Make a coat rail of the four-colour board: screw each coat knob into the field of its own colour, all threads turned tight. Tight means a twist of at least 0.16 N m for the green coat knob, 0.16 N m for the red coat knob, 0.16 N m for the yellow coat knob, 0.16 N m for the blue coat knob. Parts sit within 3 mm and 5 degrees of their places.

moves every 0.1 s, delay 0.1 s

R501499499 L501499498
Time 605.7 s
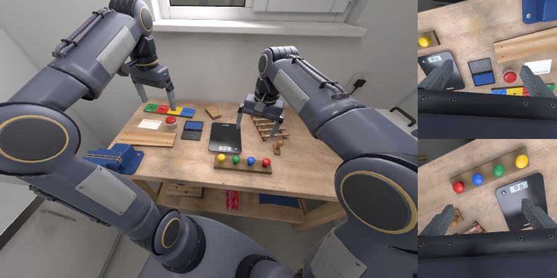C548 R539587338500600500408500539110e551534260 L454568351500600500408500539110e434532279

B499501495
B498505482
R500500498 L500499499 B496510465
B495515449
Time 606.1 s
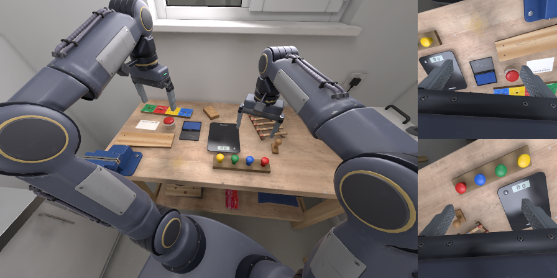C548 R539587338500600500408500539110e551534260 L454568351500600500408500539110e434532279

B494518438
B493520432
B493521430
B493520433
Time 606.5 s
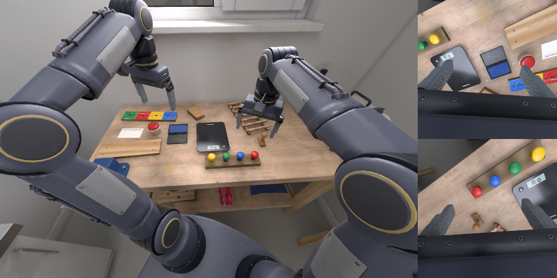C548 R539587338500600500408500539110e551534260 L454568351500600500408500539110e434532279

R500499499 B494516444
B495511458
B498507475
hold
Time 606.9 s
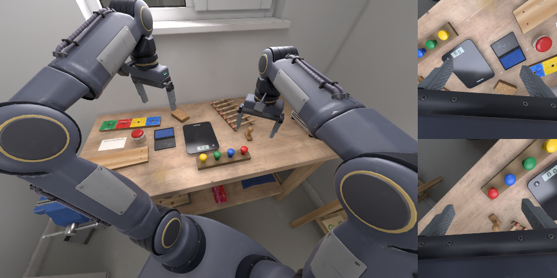C548 R539587338500600500408500540110e551534260 L454568351500600500408500539110e434532279

hold
hold
hold
hold
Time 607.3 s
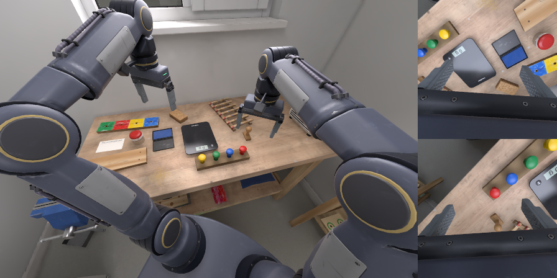C548 R539587338500600500408500539110e551534260 L454568351500600500408500539110e434532279

hold
hold
L494504503499503501500
L485510509497506502497
L472520519494511503500
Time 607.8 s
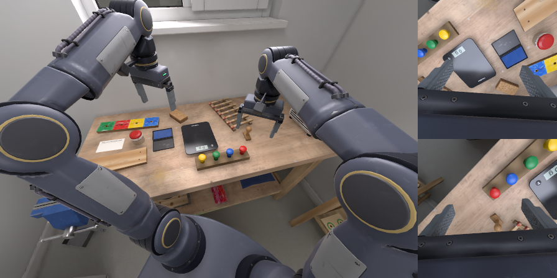C548 R539587338500600500408500539110e551534260 L451570353499600498410500543110e435533281

L461528527491516505495
L454534531490519507500
L450535534491521508500
L449535534492521509500
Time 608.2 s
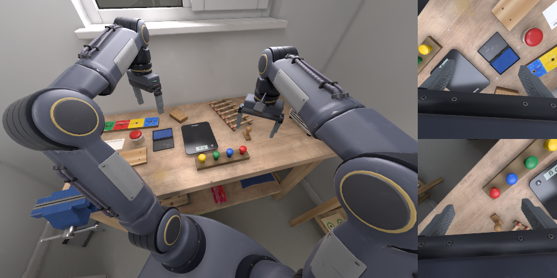C548 R539587338500600500408500539110e551534260 L436581363491599487421501561105e438536296

L448536535492522510495
L448536536492521511500
L448534536493521511500
L448533537494521511500
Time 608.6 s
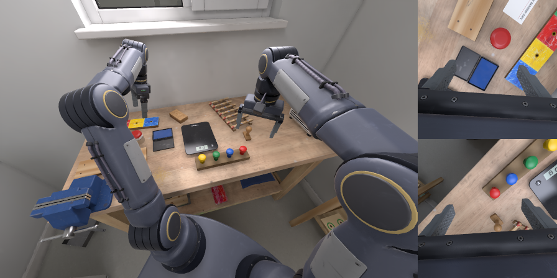C548 R539587337500600500408500539110e551534260 L415596378473594480442501581100e439545314

L447533539495522512500
L448531539496521513500
L449529538497520512500
L458528531498517510500
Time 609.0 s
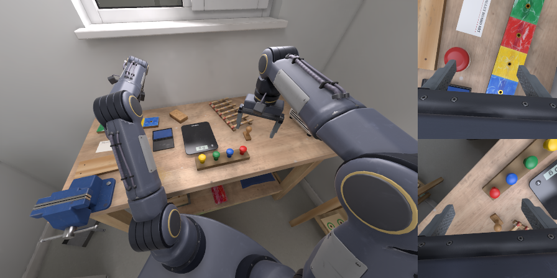C548 R539587337500600500408500539110e551534260 L393610394453587484469501595100e436560328

L470527523500512508500
L484521513501507505500
L494515506
L500507501
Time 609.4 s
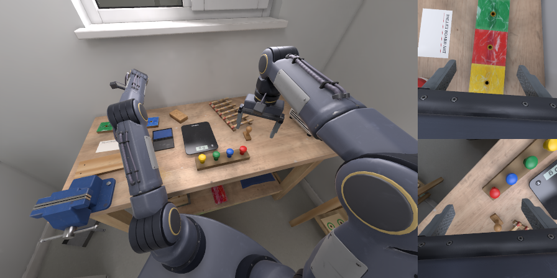C548 R539587337500600500408500539110e551534260 L381621402444582490483501599100e435566333

hold
hold
hold
hold
hold
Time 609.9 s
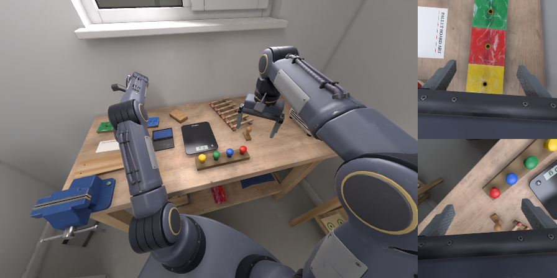C548 R539587337500600500408500539110e551534260 L381622403444582490483500599100e435566333

L501497498
L501497497
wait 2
L501499499
L500500499
L496504499
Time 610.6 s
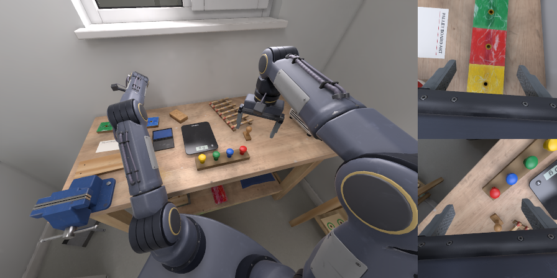C548 R539587337500600500408500539110e551534260 L382622403444582490483500599100e435566332

L491510498500501500500
L490518498
L492525498
L497527499
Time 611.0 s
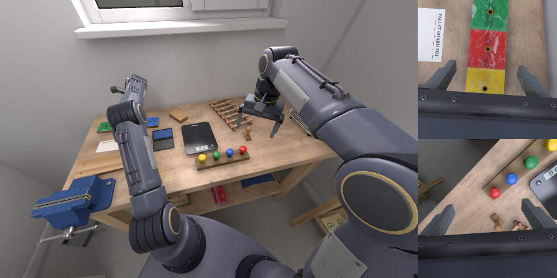C548 R539587337500600500408500539110e551534260 L378627402444582491484500599100e433568333

L499527498
L500519498
L500511498
L501504499
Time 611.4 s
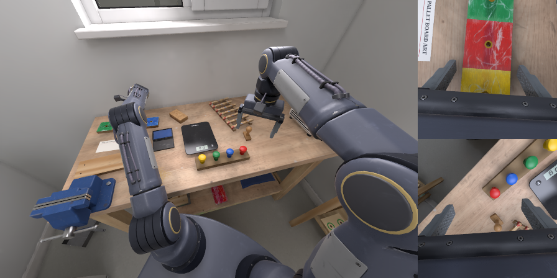C548 R539587337500600500408500539110e551534260 L378637402444582491484500599100e433570334

L501501499
hold
L501499499500500500460
L500499499500500500460
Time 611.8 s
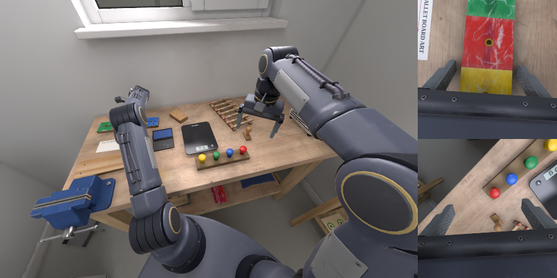C548 R539587337500600500408500539110e551534260 L378638402444582491484500599100e433571335

L500498499500500500460
L500498498500500500460
L501498499500500500460
L501498499501500500490
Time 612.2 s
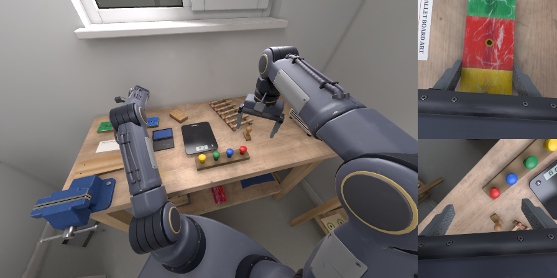C548 R539587337500600500408500539110e551534260 L378638402444582490484500599080e432571335

L501498499501500500490
L501498499500500500490
hold
hold
